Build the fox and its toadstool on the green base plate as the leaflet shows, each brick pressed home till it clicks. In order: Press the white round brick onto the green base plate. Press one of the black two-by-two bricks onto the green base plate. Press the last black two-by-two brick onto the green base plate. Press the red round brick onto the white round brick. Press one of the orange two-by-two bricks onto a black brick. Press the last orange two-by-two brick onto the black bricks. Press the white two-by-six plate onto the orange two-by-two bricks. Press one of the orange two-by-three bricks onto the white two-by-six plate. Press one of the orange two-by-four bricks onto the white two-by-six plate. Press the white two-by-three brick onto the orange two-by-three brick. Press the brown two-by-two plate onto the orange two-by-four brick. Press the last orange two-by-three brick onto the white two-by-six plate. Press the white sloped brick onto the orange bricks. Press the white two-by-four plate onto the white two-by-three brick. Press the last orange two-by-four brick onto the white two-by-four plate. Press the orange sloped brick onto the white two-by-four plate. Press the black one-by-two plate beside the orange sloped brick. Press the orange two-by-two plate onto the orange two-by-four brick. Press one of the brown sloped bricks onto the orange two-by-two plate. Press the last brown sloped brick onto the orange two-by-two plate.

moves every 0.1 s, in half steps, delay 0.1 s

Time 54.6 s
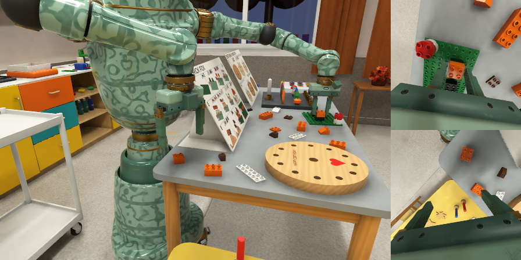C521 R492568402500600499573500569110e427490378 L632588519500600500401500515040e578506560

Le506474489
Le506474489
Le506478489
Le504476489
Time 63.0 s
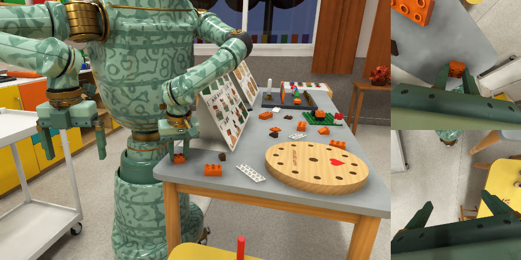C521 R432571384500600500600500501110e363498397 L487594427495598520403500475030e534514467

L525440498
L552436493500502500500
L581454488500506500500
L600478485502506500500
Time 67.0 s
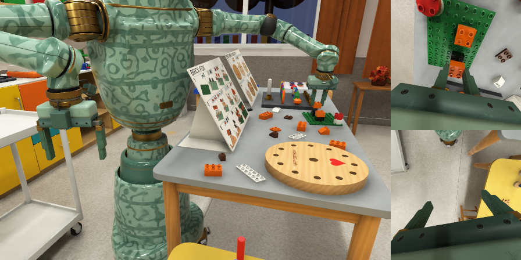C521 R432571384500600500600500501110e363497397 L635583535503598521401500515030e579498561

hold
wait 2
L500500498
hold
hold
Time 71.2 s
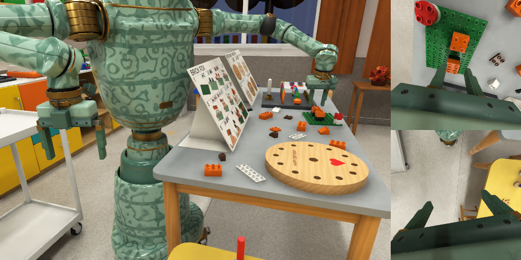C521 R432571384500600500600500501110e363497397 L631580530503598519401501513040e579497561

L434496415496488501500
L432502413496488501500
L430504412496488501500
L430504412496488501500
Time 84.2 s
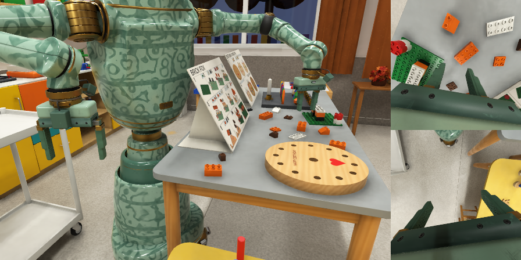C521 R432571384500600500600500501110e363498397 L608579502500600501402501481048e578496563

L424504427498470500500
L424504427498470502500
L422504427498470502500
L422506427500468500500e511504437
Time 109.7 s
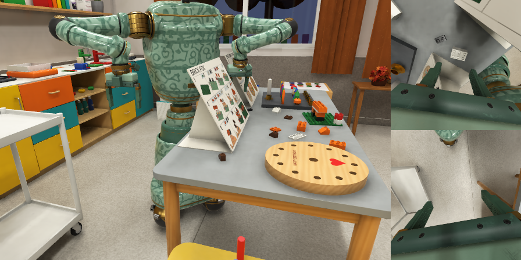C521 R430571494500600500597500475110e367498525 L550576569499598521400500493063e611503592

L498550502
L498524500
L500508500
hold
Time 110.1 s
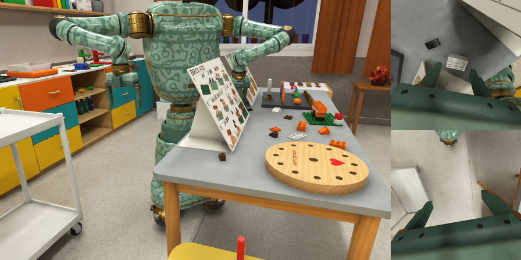C521 R430571494500600500597500475110e367498525 L549587569498598521400500492063e610510591

L500500500
hold
L500500500
L498510500500504500500
L498520500500506500500
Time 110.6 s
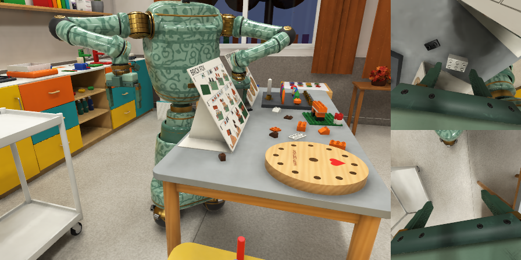C521 R430571494500600500597500475110e367498525 L549588569498598521400500493063e610510591

L498524502
L500524502
L500518500
L500508500
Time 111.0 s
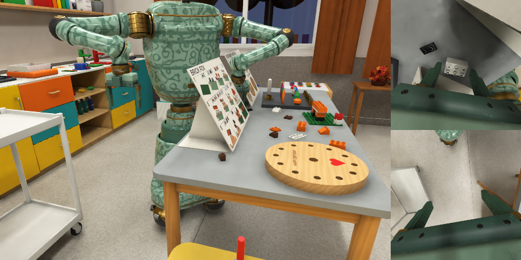C521 R430571494500600500597500475110e367498525 L549593569499598521400500495063e608513590

L500502500
hold
hold
L500500500500500500460
L500500500500500500460
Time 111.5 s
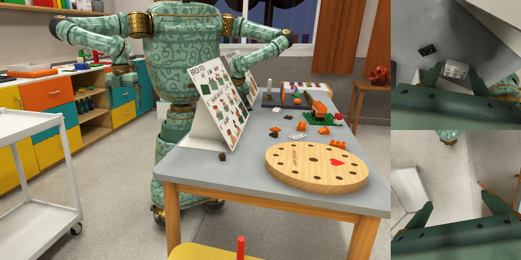C521 R430571494500600500597500475110e367498525 L549594569499598521400500495063e608513590

L500500502500500500460
L500498502500500500490
L500498502500500500490
L500500500500500500490
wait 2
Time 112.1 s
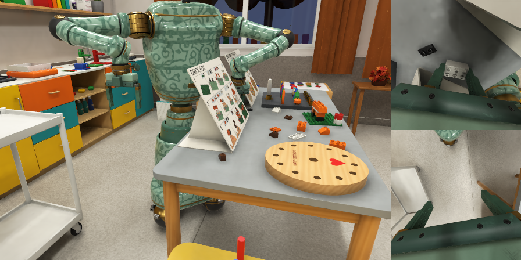C521 R430571494500600500597500475110e367498525 L549594569499598521400500495046e608513590

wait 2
L504480499500504500500e503480494
L515462495500510500500
L548458482500530500500
L581462468500550500500
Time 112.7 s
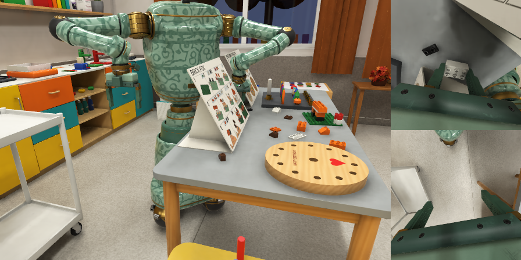C521 R430571494500600500597500475110e367498525 L550591569499598521400500497046e609510590

L599468459500558498500
L603472455500560498500
L603474455500562498500
L605474456500562498500
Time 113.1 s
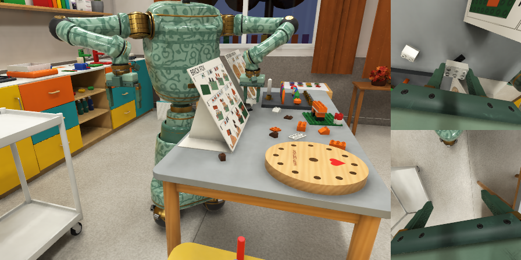C521 R430571494500600500597500475110e367498525 L567584562506598520405500533046e613497594

L606474454500562500500
L604474453500562500500
L604474453498562498500
L604474453498562498500e505490519
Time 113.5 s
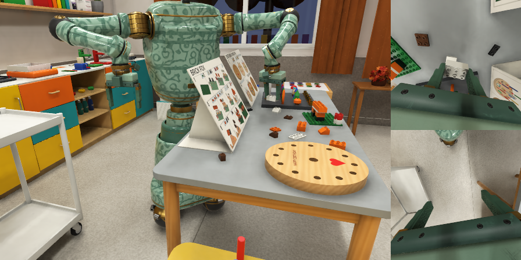C521 R430571494500600500597500475110e367498525 L592578551515598514434499575046e614489599

L602474453500562500500e504498513
L602476453500562500500e502494511
L602476453498562498500e500492502
L599478455498560498500
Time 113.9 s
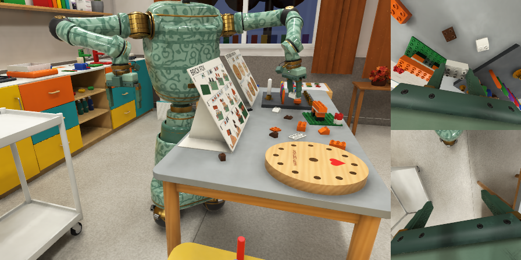C521 R430571495500600500597500475110e367498525 L614572541519598506474499597046e615487602

L584494462500552500500
L564512469500540500500
L536518482498524498500
L511516494
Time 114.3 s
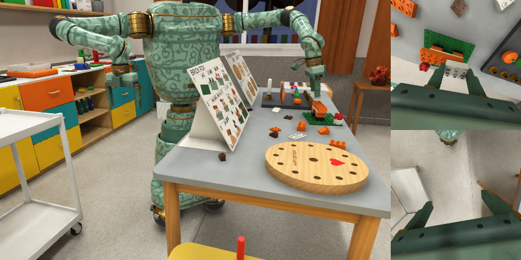C521 R430571494500600500597500475110e367498525 L633571533520598498512500599046e614488600

hold
hold
hold
L498504502
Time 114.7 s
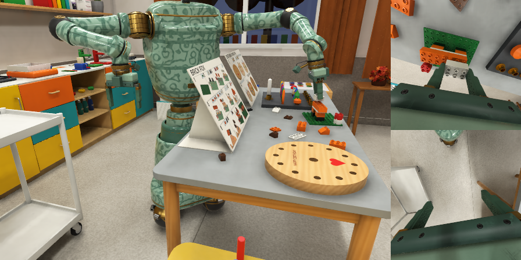C521 R430571494500600500597500475110e367498525 L634573532521598496516500599046e614489599

L498508500
L498508500
L500508500
L500508502
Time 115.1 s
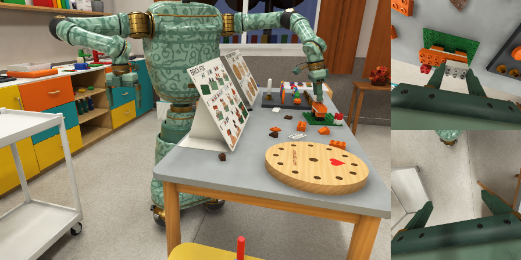C521 R430571494500600500597500475110e367498525 L634574532521598497516500599046e614490599

L498510502
L498516500
L498526500500500502500
L498526502
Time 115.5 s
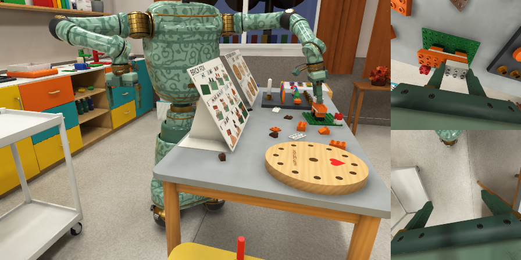C521 R430571495500600500597500475110e367498525 L634575532522598496516500599046e614491598

hold
L500512502
L500504502
hold
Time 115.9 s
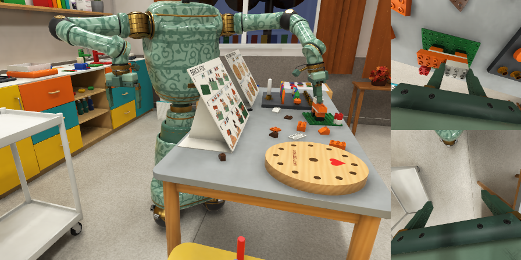C521 R430571495500600500597500475110e367498525 L634576532521598496516500599046e614491598

L498502500
hold
hold
L500500500500500500500
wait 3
L500500500500500500510
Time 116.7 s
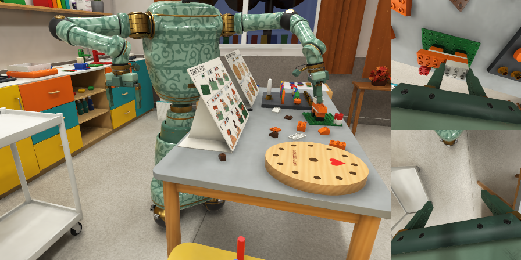C521 R430571494500600500597500475110e367498525 L634576532521598496516500599046e614491598

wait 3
L500498502
hold
hold
L500482502500500502500
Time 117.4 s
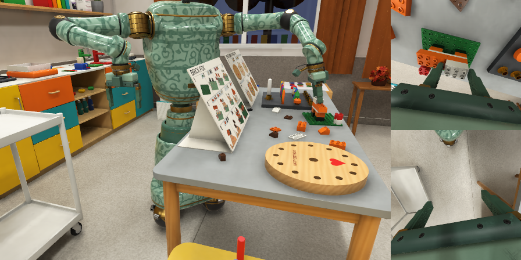C521 R430571494500600500597500475110e367498525 L634576532521598496516500599056e614491598

L496464501
L486446501502488502500
L471440501501474504491
L453470500501460508500
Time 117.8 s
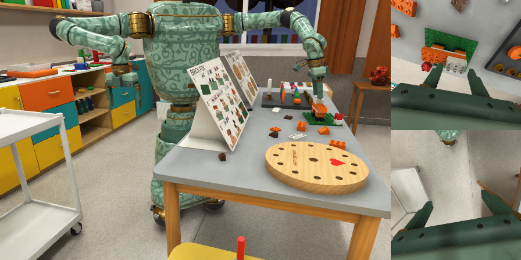C521 R430571495500600500597500475110e367498525 L633569532520598497512500599056e614488600

L443508502500448510500
L439532501500440512500
L441536500498440512500
L439536499496440511500
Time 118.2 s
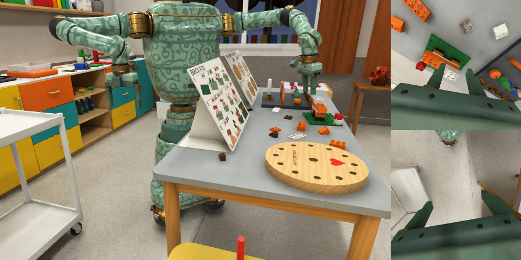C521 R430571494500600500597500475110e367498525 L622568532513599503476500597047e613487597

L441536502494440511500
L443540500492442509500
L450544497492444509500
L462552499495458507500
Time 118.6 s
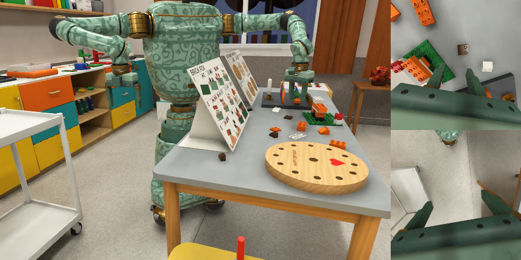C521 R430571494500600500597500475110e367498525 L609577531504600503437500577047e613493596

L474554499495474503500
L488540500498488502500
L496520499
hold
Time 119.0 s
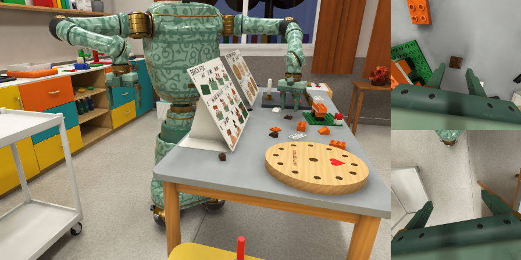C521 R430571494500600500597500475110e367498525 L603587531500600501421500561047e613500595

L500502502
hold
hold
L500512500498496500500
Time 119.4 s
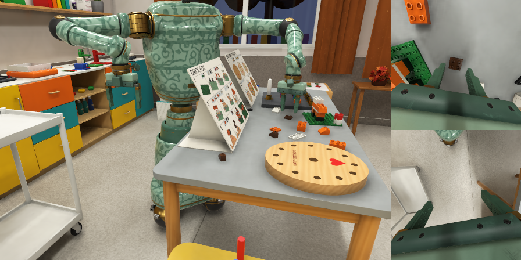C521 R430571494500600500597500475110e367498525 L603588531500600500421500561047e612501595

L500526498498494500500
L500532500500496500500
L500528502
L500518500
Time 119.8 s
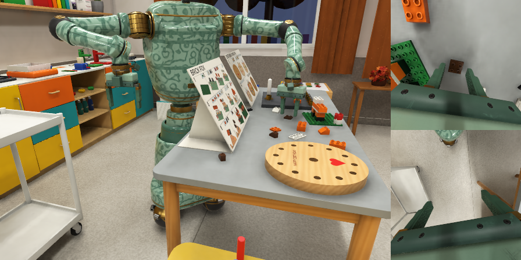C521 R430571494500600500597500475110e367498525 L603592531500600500419500559047e612504594

L500510500
L500504500
hold
hold
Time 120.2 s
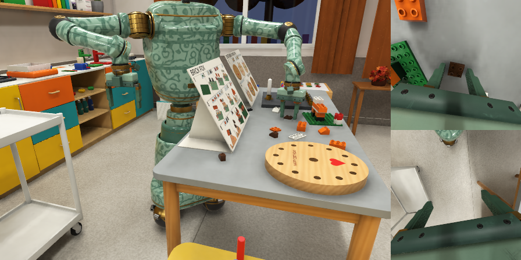C521 R430571494500600500597500475110e367498525 L603596531500600500419500559047e611505593

L500498502500500500460
L500498502500500500460
L500500500500500500469
L500500500
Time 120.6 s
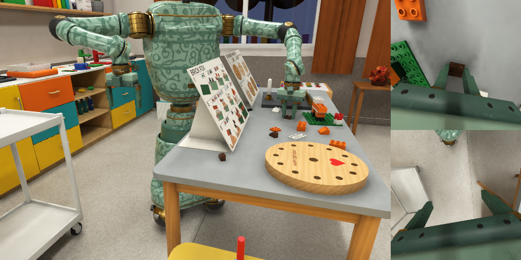C521 R430571494500600500597500475110e367498525 L604596531500600500419500559031e611505593

hold
hold
L500480502
L500456502
L500426500
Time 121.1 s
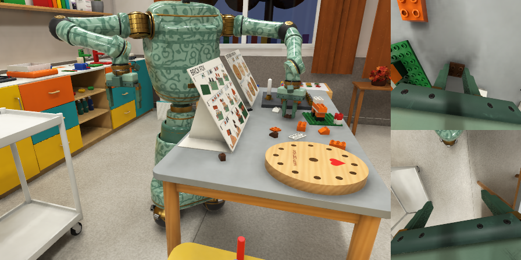C521 R430571494500600500597500475110e367498525 L603593531500600500419500559031e612504594

L504406499500498500500
L521404494500488500500e506446511
L543418487502478500500
L564444481502470500500
